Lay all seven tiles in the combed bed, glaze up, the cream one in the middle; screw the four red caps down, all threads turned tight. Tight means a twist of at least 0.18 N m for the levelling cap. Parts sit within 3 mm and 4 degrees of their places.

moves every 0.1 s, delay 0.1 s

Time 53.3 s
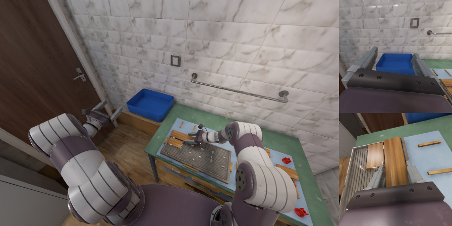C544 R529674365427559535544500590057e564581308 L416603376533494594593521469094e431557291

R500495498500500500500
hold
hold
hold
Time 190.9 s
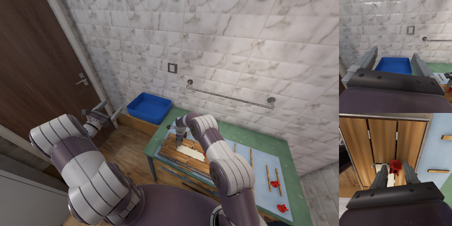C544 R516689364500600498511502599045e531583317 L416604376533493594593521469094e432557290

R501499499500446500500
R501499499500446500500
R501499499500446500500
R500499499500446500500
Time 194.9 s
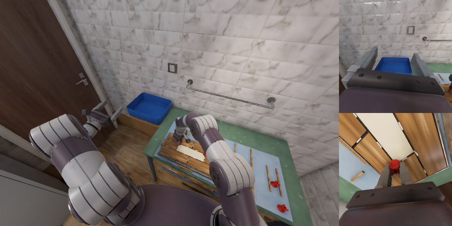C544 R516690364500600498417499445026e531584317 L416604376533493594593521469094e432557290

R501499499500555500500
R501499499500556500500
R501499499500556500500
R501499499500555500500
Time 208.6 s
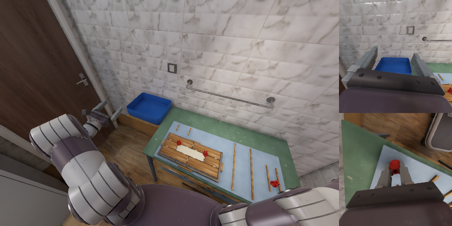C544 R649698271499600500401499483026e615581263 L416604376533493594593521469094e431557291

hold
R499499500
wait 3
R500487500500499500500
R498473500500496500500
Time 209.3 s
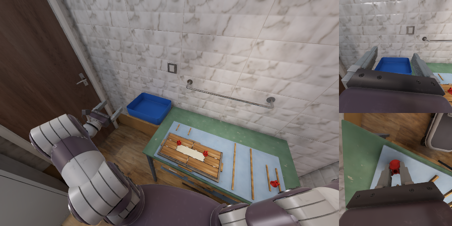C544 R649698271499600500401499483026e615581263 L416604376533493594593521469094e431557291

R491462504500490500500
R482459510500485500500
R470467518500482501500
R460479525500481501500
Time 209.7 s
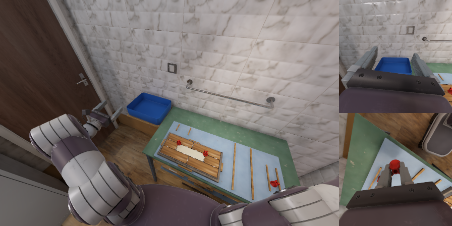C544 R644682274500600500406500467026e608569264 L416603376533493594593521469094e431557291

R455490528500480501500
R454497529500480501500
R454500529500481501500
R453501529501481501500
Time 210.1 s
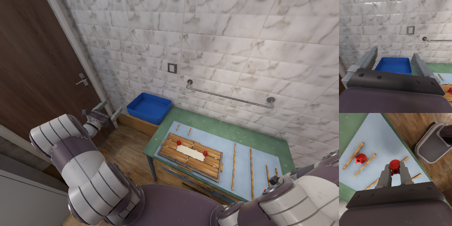C544 R625679286500600499419500441026e597560270 L416604376533493594593521469094e431557291

R452500529501481501500
R452500529501481501500
R452500529501481501500
R453500528501481501500
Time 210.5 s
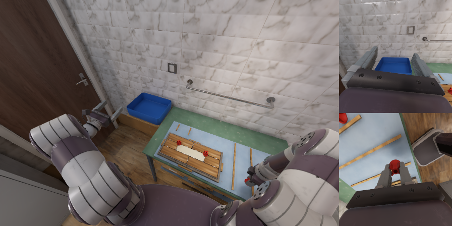C544 R605679298501600499439500421026e586557279 L416604376533493594593521469094e431557291

R453500528501481501500
R453500529500481501500
R452500529500480501500
R452500529501480501500
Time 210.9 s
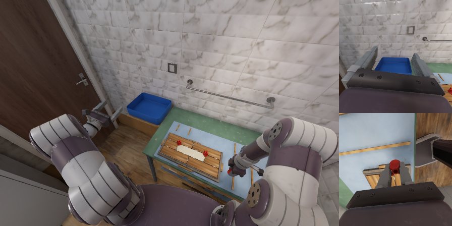C544 R583679311501600499467499405026e571556289 L416604376533493594593521469094e431557291

R452500528501481502500
R453500527500481502500
R454502527501481501500
R458505525501481501500
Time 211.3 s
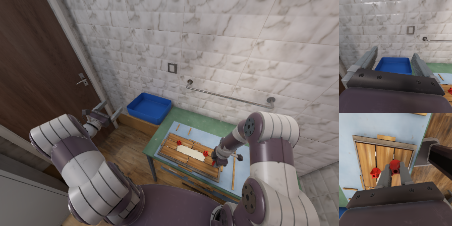C544 R563679323501600499496500400026e559558296 L416604376533493594593521469094e432557291

R470509517500484501500
R483511509500487501500
R493508504501492501500
hold
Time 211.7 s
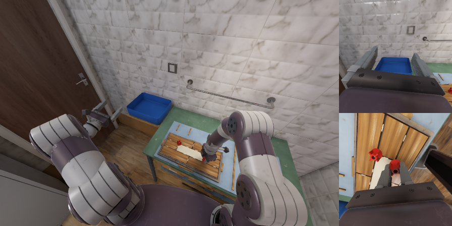C544 R555683328501600499514499401026e554561300 L416604376533494594593521469094e432557290

hold
hold
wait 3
R501500498
hold
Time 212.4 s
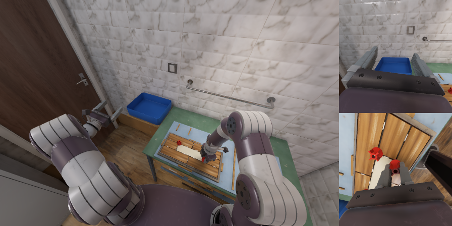C544 R555683328500600500515500401026e554561301 L416604376533493594593521469094e432557291

hold
hold
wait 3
R501499500499500501500
R502500500
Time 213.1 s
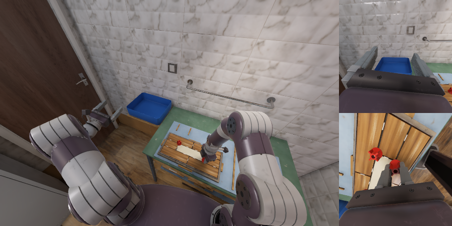C544 R555683328500600500515500401026e554562301 L416604376533493594593521469094e432557291

R501503500
R501506500
R501506499
R500505499
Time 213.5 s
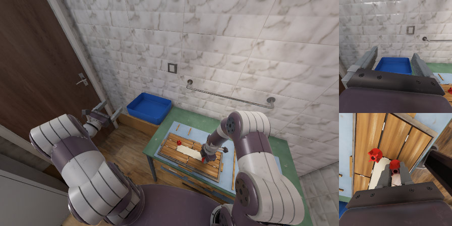C544 R555685329499600499515499401026e554563302 L416604376533493594593521469094e432557291

R500504499
R501503499
hold
R500501499500504500500
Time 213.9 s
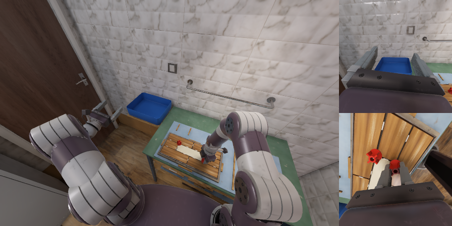C544 R555687328500600499515499401026e554564304 L416604376533493594593521469094e432557291

R500501499500523500500
R500501499500544500500
R500501499500554500500
R501501499500556500500
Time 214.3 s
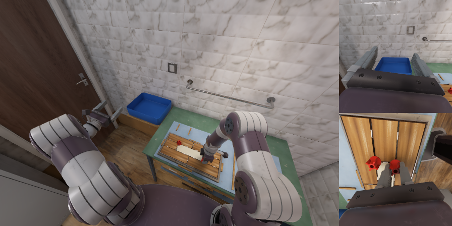C544 R555687329500600499462499408026e554565304 L416604376533493594593521469094e432557291

R501501499500556500500
R500501499500556500500
R500501499500557500500
R500501499500556500500
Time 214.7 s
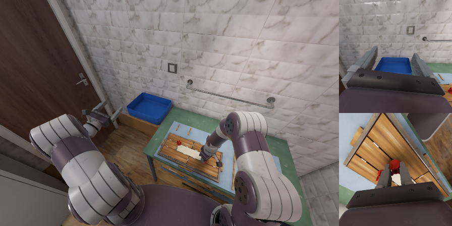C544 R555687329500600499406499467026e554565304 L416604376533493594593521469094e431557291

R500500499500556500500
R500500499500556500500
R500500499500556500500
R500500499500556500500
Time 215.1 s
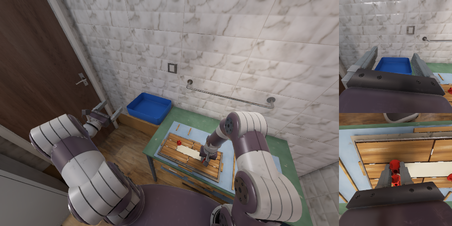C544 R555687329500600498408500539026e554565304 L416604376533493594593521469094e431557291

R500500499500555500500
R500500499500555500500
R500500499500555500500
R500500499500556500500
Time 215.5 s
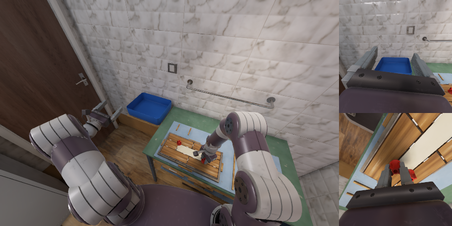C544 R555687329500600498467501594026e554565304 L416604376533493594593521469094e431557291

R500500499500556500500
R500500499500555500500
R500500499500555500500
R500500499500555500500
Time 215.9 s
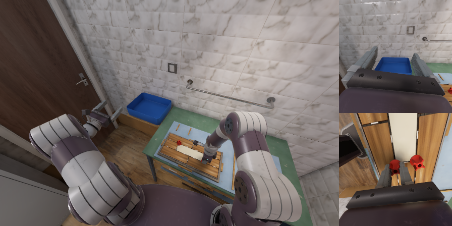C544 R555687329500600498548502588026e554565304 L416604376533493594593521469094e431557291

R500499499500556500500
R500499499500552500519
R500499499500532500500
R500499499500511500500
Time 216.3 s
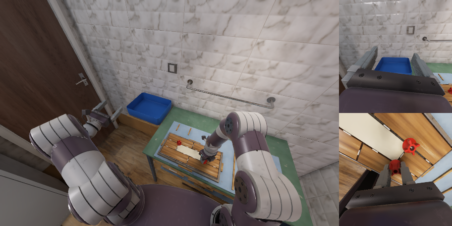C544 R555687328499600499596501529044e554565304 L416604376533493594593521469094e431557290

hold
hold
hold
R501499499500478500500
R501499499500456500500
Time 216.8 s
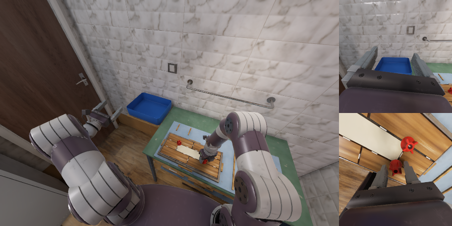C544 R555687328500600498593501538045e554565304 L416604376533493594593521469094e432557291

R501500499501448500500
R500500499501447500500
R500499499500446500500
R500499499500447500500
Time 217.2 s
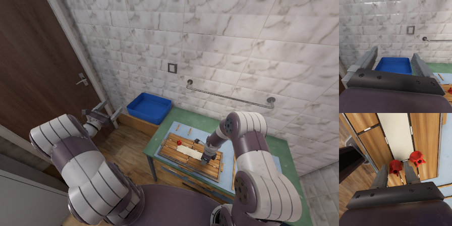C544 R555687329500600499537501593045e554565304 L416604376533493594593521469094e432557291

R501499499500447500500
R501499498500447500500
R501499499500447500500
R500500499500447500500
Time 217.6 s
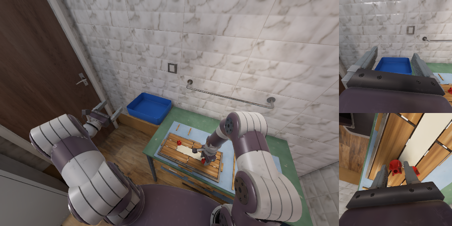C544 R555687329500600499459501591045e554565304 L416604376533493594593521469094e432557291

R500500499500447500500
R501499499500447500500
R501499499500447500500
R500499499500447500500
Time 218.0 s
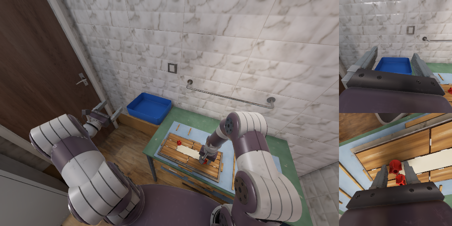C544 R555687329499600499406500534045e554565304 L416604376533493594593521469094e432557291

R500500499500447500500
R501500499500447500500
R501499499500447500500
R501499499500447500500
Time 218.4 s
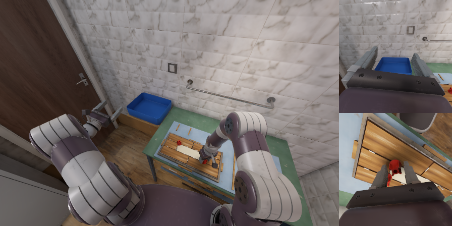C544 R555687329499600499406499466045e554565304 L416604376533493594593521469094e432557291

R501499499500447500500
R500499498501448500500
R500499499501447500500
R501500499500447500500
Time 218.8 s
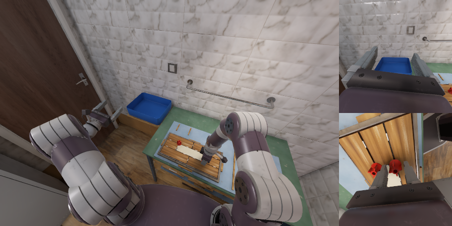C544 R555687328499600499459499409045e554565304 L416604376533493594593521469094e432557291

R501500499500447500500
R500499499500450500500
R500499499501470500500
R501499499501489500500
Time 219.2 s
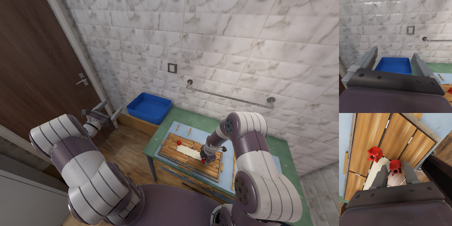C544 R555687329499600498531499405045e554565304 L416604376533493594593521469094e432557291

hold
R500499499500501500460
R500500499500501500460
R501500499500500500460
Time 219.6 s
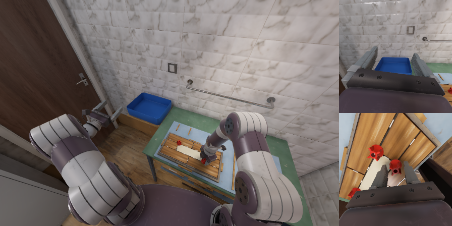C544 R555687329499600499535499406031e554565304 L416604376533493594593521469094e432557291

R501500499500500500490
R501500499500500500490
R501500499500500500490
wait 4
R501500499500523500500
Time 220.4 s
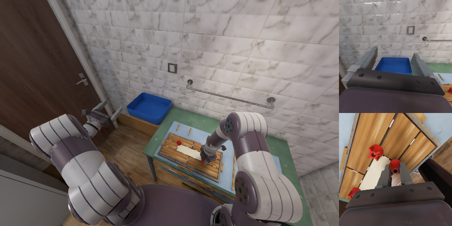C544 R555687329499600499535499406026e554565304 L416604376533493594593521469094e432557291

R501500499500546500500
R501500499500554500500
R501500499500554500500
R501500499500554500500
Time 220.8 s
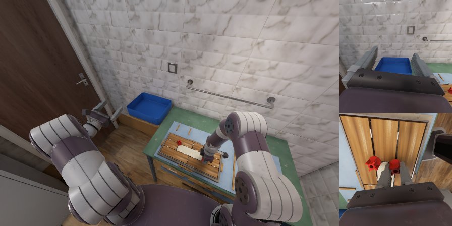C544 R555687329499600499462499408026e554565304 L416604376533493594593521469094e432557291

R501500499500555500500
R501500499500555500500
R501500498500554500500
R501500498500554500500
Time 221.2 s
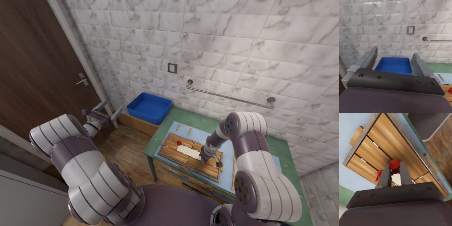C544 R555687329500600499406499465026e554565304 L416604376533493594593521469094e432557290

R500500498500555500500
R500500498500555501500
R500500498500554501500
R500500498500554500500
